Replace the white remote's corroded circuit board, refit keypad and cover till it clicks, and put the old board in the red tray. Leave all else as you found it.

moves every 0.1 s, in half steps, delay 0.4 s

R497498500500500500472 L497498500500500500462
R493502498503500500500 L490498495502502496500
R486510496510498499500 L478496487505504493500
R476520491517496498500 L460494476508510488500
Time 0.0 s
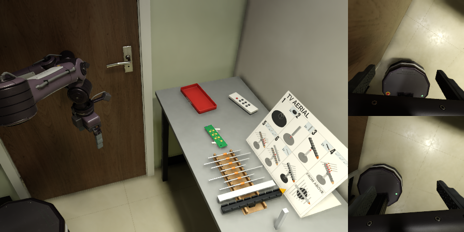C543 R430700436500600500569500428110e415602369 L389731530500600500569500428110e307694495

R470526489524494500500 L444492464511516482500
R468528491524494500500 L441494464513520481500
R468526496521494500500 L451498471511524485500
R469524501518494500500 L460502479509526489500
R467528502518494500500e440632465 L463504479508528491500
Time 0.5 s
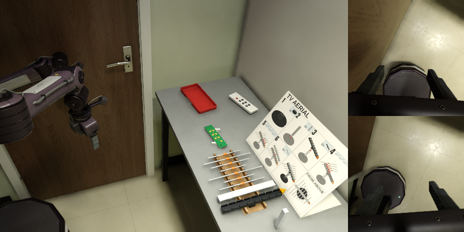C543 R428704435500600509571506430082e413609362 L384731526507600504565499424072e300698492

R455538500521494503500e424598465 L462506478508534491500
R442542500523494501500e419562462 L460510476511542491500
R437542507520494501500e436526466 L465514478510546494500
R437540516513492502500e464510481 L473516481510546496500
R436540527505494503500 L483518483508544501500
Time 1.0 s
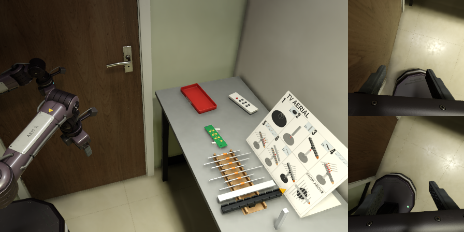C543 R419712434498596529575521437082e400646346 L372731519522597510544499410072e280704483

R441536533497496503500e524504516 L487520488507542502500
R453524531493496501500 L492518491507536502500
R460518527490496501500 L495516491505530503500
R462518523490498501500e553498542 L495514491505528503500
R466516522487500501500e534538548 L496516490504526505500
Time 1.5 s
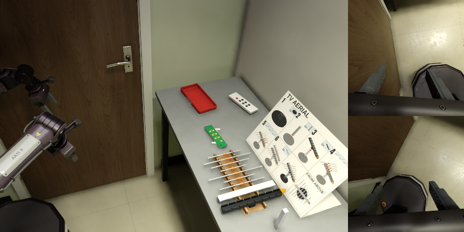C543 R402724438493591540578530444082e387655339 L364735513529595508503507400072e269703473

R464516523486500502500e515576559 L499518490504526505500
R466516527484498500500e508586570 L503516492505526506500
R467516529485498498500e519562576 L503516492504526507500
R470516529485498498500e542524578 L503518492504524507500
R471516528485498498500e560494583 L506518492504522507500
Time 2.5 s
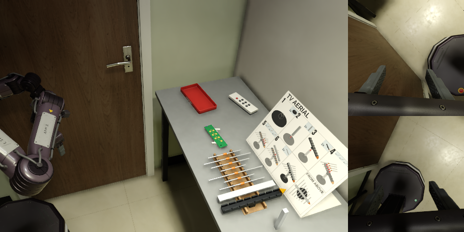C543 R384734453494598516580515441082e408669370 L366745508522598502452513413072e273703474

R481516514489498494500e511484576 L522526483502526520500
R488508508e503492540 L519520486500520516500
R494502500497500500500 L513512491501514510500
L505504493
hold
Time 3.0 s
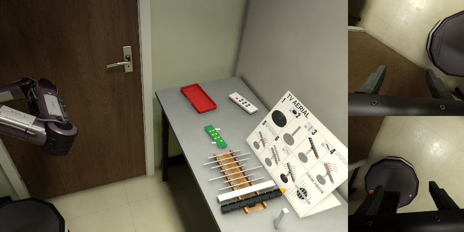C543 R378740460500600502581501441082e419661399 L371752505507600500429505430072e282703479

L497500500
hold
hold
hold
R497498500 L496498501
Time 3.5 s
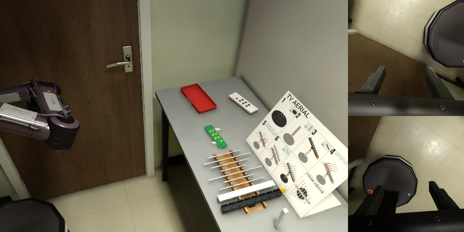C543 R377741460500600500581500441082e420660404 L374755503500600500423501436072e289702482

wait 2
L497498500
R497498500
hold
R497494500 L499494498
R497482500e500484500 L499482498e506482500
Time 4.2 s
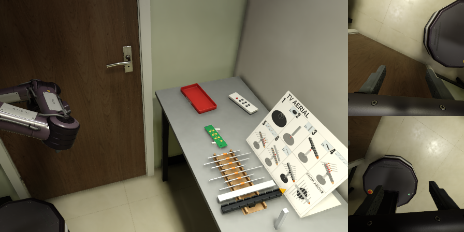C543 R377741461500600500581500441082e420660404 L373755503500600500423501436072e288702482

R497468500e500466500 L497468500e507464502
R497456500e500456500 L497454500e506456500
R497446500e501454502 L497446500e505458496
R497450500e501456502 L497452500e505458496
R497458500e500460500 L497458500e506460500
R497462500e500462500 L498460501e504460502
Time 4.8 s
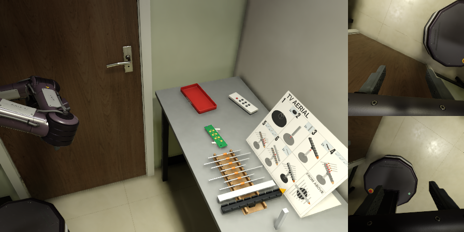C543 R377736461500600500581500441082e420657404 L374750503501600500423501436072e289699482

R497460500e500460500 L498460501e503460503
R497462500e500460500 L497462500e503460503
R497460500e500462500 L497460500e503460503
R497464500e499462498 L497464500e501460504
R497474500e497468497 L497474500e499462508
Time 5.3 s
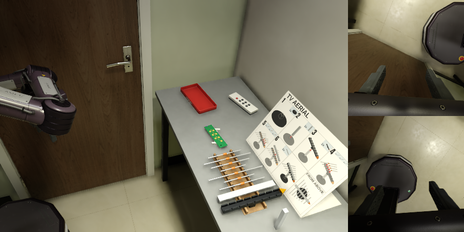C543 R377724461500600500581500441082e420645404 L374737503500600500423501436072e289687481

Re499484498 Le501480507
hold
hold
hold
hold
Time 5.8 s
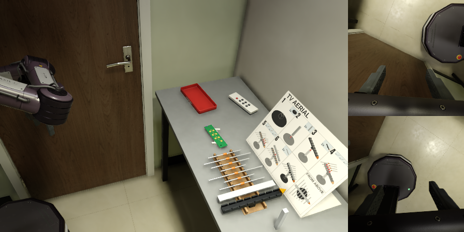C543 R377715461500600500581500441082e420635404 L374729503501600500423501436072e289677482

hold
B502499500
B506497500
B510494499
L503500500498500501500 B513492499
B516490499
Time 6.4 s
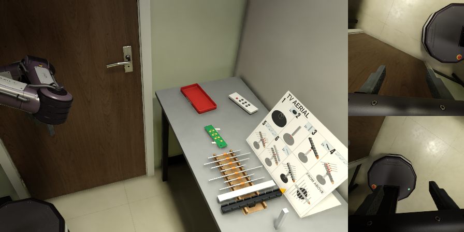C543 R377715461500600500581500441082e420634404 L373729503501600500423501436072e289676482

B520488499
B524486498
B527485498
B530483498
B533481498
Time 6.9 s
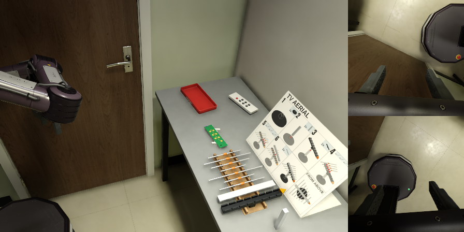C543 R385715462500600499581500441082e426634405 L382729505500600500423500436072e296676483

B536479497
B538477497
B541475497
B543475497
B546474497
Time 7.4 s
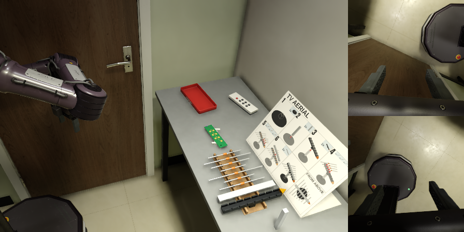C543 R403715466500600500580500440082e443634409 L400729509500600500423500437072e314676488

B548472497
B550471497
B551470497
B552469496
B553468496
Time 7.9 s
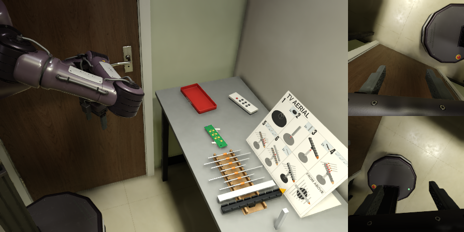C543 R430715471500600500579500439082e469634413 L428729514500600500422500438072e340676494

B554468496
B554468496
B555468496
B556468497
B555468497
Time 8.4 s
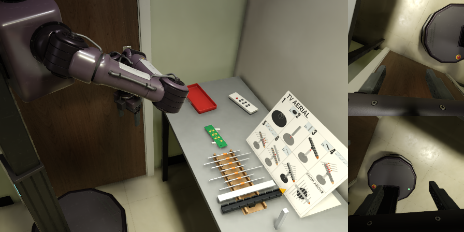C543 R464715477500600500579500438082e501634418 L462729520500600500421500439072e373676501

B555468496
B554468496
B554468496
B552469496
B551470496
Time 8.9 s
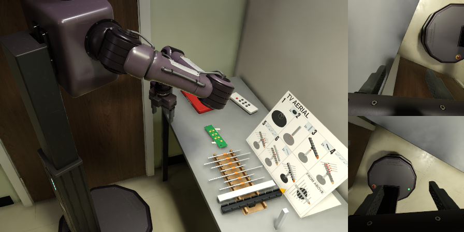C543 R499715483500600499578500437082e535634424 L498729526500600500420500440072e409676508

B549472497
B547472497
B545473497
B544475497
B541476497
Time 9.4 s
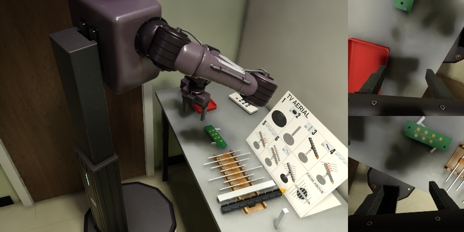C543 R532715488500600500577500436082e568634428 L532729531500600500419500441072e443676514

B538477497
B536479498
B533481498
B530483498
B526485498
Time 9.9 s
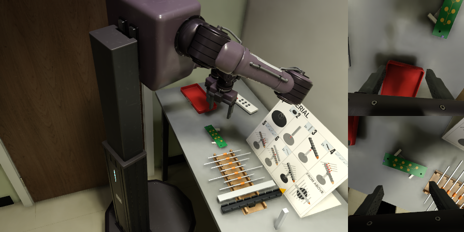C543 R560715492500600500576500435082e596634432 L560729534500600500419500442072e472676519

B523487498
B520488499
B517490499
B513492499
B509495499
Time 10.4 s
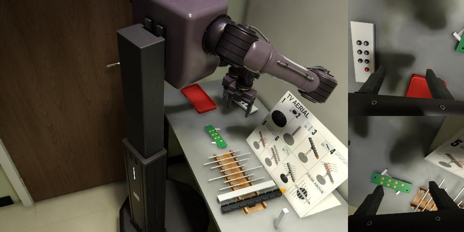C543 R580715494500600500576500434082e616634434 L580729537500600500418500442072e492676522

B505497500
hold
hold
hold
hold
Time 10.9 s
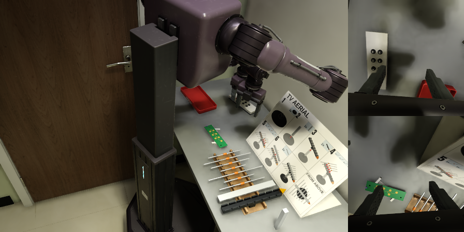C543 R588715495500600500575500434082e625634435 L589729538500600500418500443072e502676524

hold
L501500513
L502498527
L505498546
L509500562500502500500
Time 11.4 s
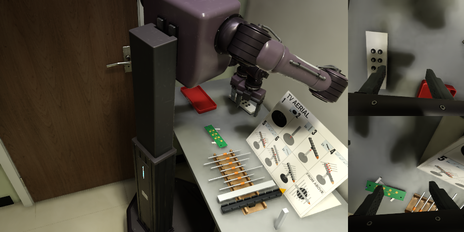C543 R588715495500600500575500434082e626634435 L588729538500600500418500443072e503676524

L511506576
L512514580
L511522570
L506528556
L505524539502500499500
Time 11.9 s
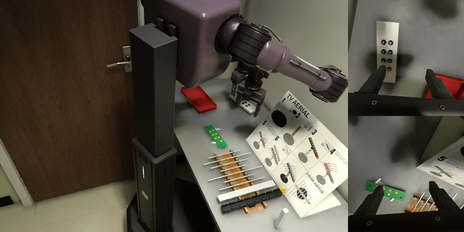C543 R588715495500600500575500434082e626634435 L591729550500600500418499443072e506675527

R496498498 L501516526
L499508511
hold
hold
hold
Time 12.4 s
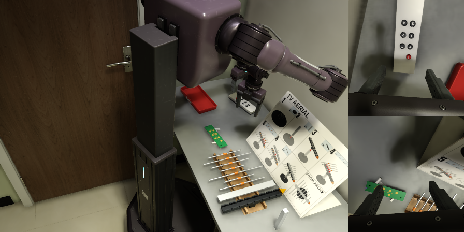C543 R588715496500600500575500434082e626634435 L594736565500600500418500443072e511673538

hold
hold
L497498497
hold
L497498497
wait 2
L497512500
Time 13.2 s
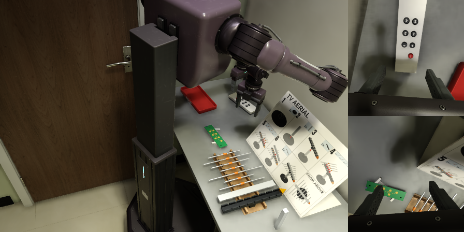C543 R588715495500600500575500434082e626634435 L594736566500600500418500443072e511672539

L496526501
L496536501
L497544500500502500500
L496544501
L497536503
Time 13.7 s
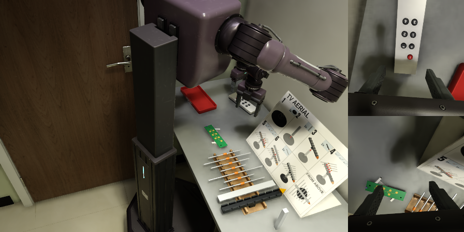C543 R588715495500600500575500434082e626634435 L594739566500600500417500444072e511672540

L497528500
L499522498
L499512498
L497502500
hold
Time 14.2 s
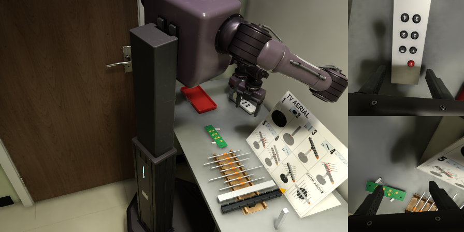C543 R588715495500600500575500434082e626634435 L593750566499600500417499444072e511671544

L497498500499500498471
hold
hold
hold
hold
hold
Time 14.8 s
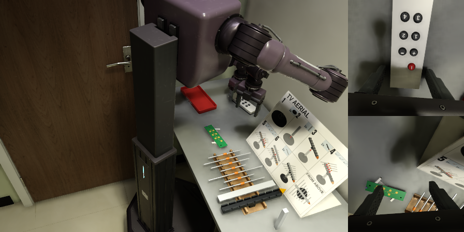C543 R588715495500600500575500434082e626634435 L593752566500600500417500444072e512671545

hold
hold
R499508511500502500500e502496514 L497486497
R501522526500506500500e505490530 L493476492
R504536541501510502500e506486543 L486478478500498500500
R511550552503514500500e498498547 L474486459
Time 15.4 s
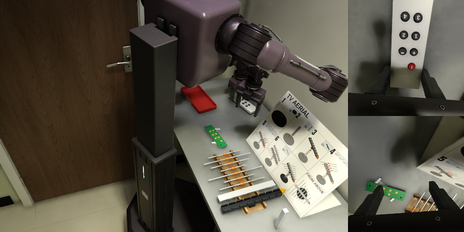C543 R588715495500600500575500434082e626634435 L593752566500600500417500444053e512671545

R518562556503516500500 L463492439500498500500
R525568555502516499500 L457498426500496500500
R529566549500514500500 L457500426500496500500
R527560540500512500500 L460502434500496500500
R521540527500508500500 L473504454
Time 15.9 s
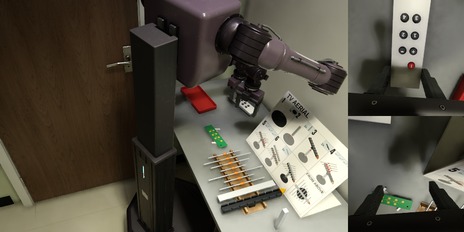C543 R590723504499600500570501429082e626633443 L591748561500600500417500443054e507673541

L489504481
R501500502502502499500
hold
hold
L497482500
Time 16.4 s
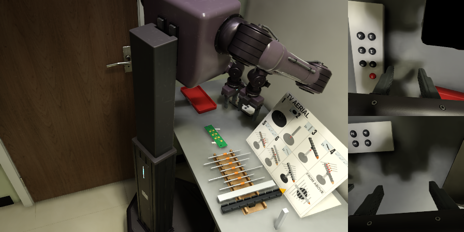C543 R597740516499600500561500421082e621640453 L581748544500600500419500441043e495677534

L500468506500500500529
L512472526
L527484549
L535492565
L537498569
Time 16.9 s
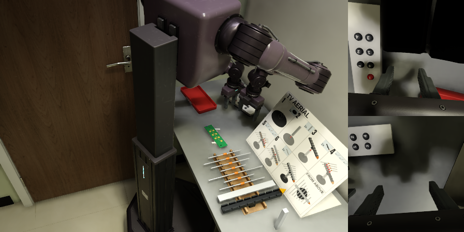C543 R597740516500600500561501421082e621640453 L581747544500600500419500441043e494677533

L529498554
R497498500 L516498534
L505498514
L500496503
hold
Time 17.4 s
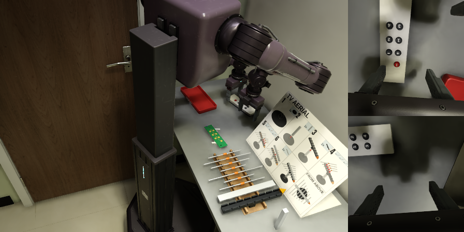C543 R597740516500600500561501421082e621640453 L588744557500600500419500441072e504675537

hold
L498500501
hold
L497506500
L497516500501500502500
